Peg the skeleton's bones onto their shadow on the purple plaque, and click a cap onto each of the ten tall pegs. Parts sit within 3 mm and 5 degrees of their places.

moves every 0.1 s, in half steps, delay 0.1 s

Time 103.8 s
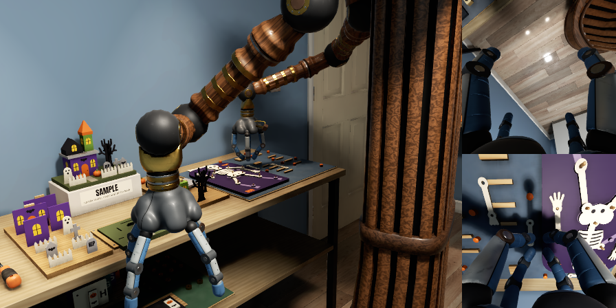C515 R517624697499600500400499508029t500476679i524500679m500524679r476500679e616517701 L466609432500600500554500584195t500610679i610500679m500390679r390500679e469553533

R516506510
R508506503
R504504499
hold
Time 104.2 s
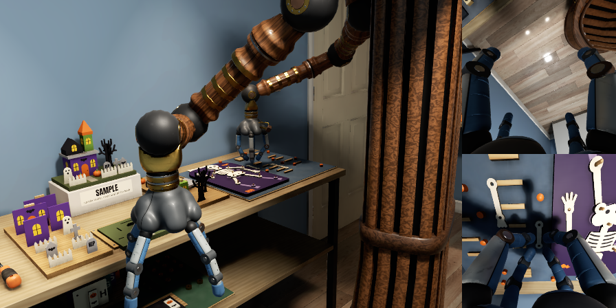C515 R519626699500600500400500509029t500476679i524500679m500524679r476500679e617517701 L466609432500600500554500584195t500610679i610500679m500390679r390500679e469553534

R501498498
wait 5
R501498496
hold
hold
hold
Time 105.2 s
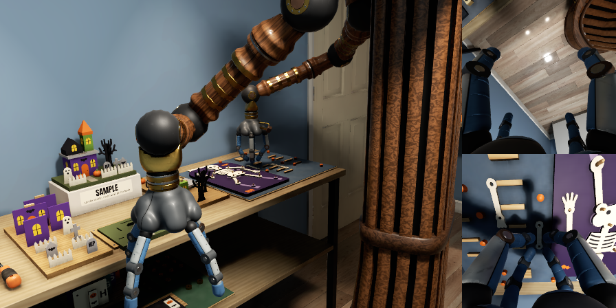C515 R520626699500600500400500509029t500476679i524500679m500524679r476500679e617517701 L466609432500600500554500584195t500610679i610500679m500390679r390500679e469553534

R499512497
R499526497500502500500
R501532498
R503528499
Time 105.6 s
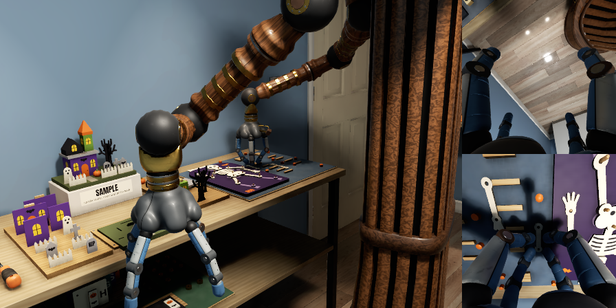C515 R519631699500600500400500510029t500476679i524500679m500524679r476500679e616520700 L466609432500600500554500584195t500610679i610500679m500390679r390500679e469553534

R501518496
R501510498
hold
hold
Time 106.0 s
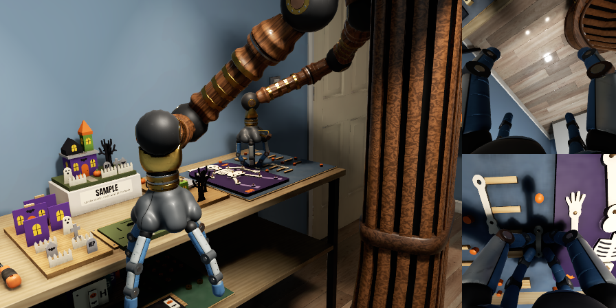C515 R519634699500600500400500510029t500476679i524500678m500524679r476500679e615522699 L466609432500600500554500584195t500610679i610500679m500390679r390500679e469553534

Rt500502500i498500500m500498500r502500500
Rt500508500i493500500m500492500r508500500
Rt500512500i489500500m500489500r512500500
Rt500501499i498500499m500498499r503500499
Rt500504497i493500496m500493496r508500496
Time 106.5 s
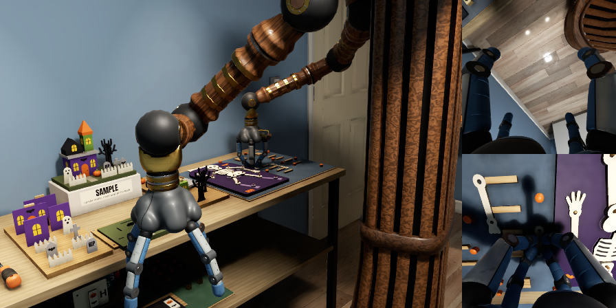C515 R519634699500600500400500510013t500484679i517500679m500517679r483500679e615522699 L466609432500600500554500584195t500610679i610500679m500390679r390500679e469553534

Rt500506497i490500495m500490495r510500495
Rt500508498i489500496m500489496r511500496
Rt500507498m499489496r511501495
Rt500507497i489499495m498489495r511502494
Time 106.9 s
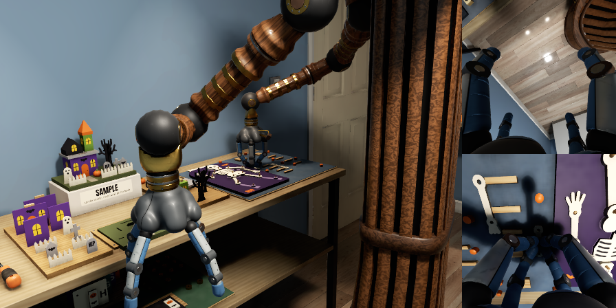C515 R519634699500600500400500510008t500486678i514502678m502514678r486498678e615522699 L466609432500600500554500584195t500610679i610500679m500390679r390500679e469553534

Rm498489494
Rt500507496
R501498498
R501486498
R501472498e500484506
R496458494500504500500e495478509
